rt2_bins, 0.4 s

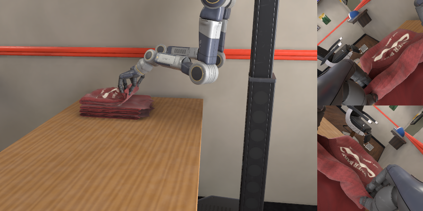R 548 -165 931, 19 8 -98, 94 26 20, 3, tips 21 31 124, 22 51 126, 4 48 125, -13 47 122, -27 49 110. L 526 32 932, 21 -3 -98, -98 5 -21, 3, tips 14 -29 124, 21 -48 125, 4 -47 125, -13 -47 122, -28 -49 109. Base. Camera -41 1492 1309, 25 -93 -28, -97 -26 0

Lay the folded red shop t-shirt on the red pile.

0 116 126 118 127 132 128 255 128 128 128 128 128 128 128 128 128 128 128 128 128 128 128 116 127 118 128 132 128 255 128 128 128 128 128 128 128 128 128 128 128 128 128 128 128 128 128 128
